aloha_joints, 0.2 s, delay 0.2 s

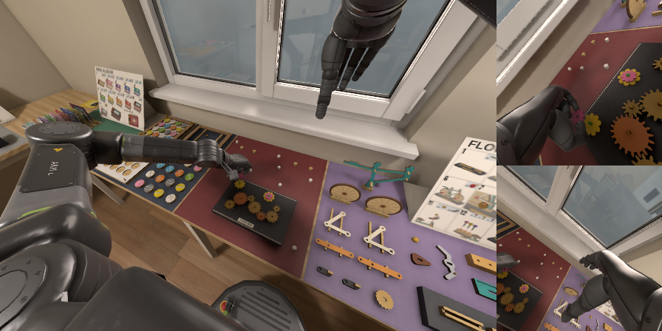R joints 116 9 -65 93 75 -113 77, 436 29 432, 0 0 -100, 100 0 0, 96, tips 15 -12 123, 21 106 124, 4 106 125, -13 107 122, -28 104 102. L joints 91 64 -111 113 51 -38 44, 474 245 41, 1 0 -100, -91 41 -1, 12, tips 17 -27 106, 17 -65 108, 6 -43 69, -10 -41 61, -21 -40 55. Torso joints 250. Camera 106 35 575, 61 29 -74, 40 -92 -3
[1.589, 1.116, -1.930, 1.979, 0.891, -0.665, 0.775, 0.13, 0.017, -0.027, 0.106, 0.017, -0.065, 0.108, 0.006, -0.043, 0.069, -0.010, -0.041, 0.061, -0.021, -0.040, 0.055, 2.020, 0.164, -1.132, 1.630, 1.303, -1.965, 1.351, 1.00, 0.015, -0.012, 0.123, 0.021, 0.106, 0.124, 0.004, 0.106, 0.125, -0.013, 0.107, 0.122, -0.028, 0.104, 0.102, 0.250]

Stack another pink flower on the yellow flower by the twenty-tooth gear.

[1.560, 1.143, -1.919, 2.039, 0.835, -0.697, 0.829, 0.10, 0.017, -0.028, 0.105, 0.018, -0.062, 0.106, 0.006, -0.043, 0.069, -0.010, -0.041, 0.061, -0.020, -0.039, 0.056, 2.020, 0.164, -1.133, 1.629, 1.302, -1.964, 1.351, 1.00, 0.015, -0.012, 0.123, 0.021, 0.106, 0.124, 0.004, 0.106, 0.125, -0.013, 0.107, 0.122, -0.028, 0.104, 0.102, 0.250]
